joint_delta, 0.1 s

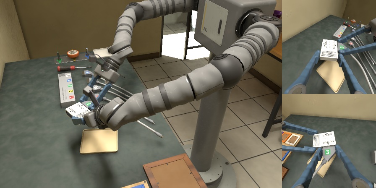R joints 84 6 -95 74 -150 59 45, 720 131 161, 66 34 -67, 43 -90 -2, 46. L joints 92 37 -118 53 -26 59 -105, 744 210 164, 32 -76 -57, -93 -38 -1, 64. Camera 780 941 776, -27 -76 -59, -95 33 1

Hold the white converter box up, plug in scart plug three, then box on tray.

R500500500500500500500510 L500500501499500501499490
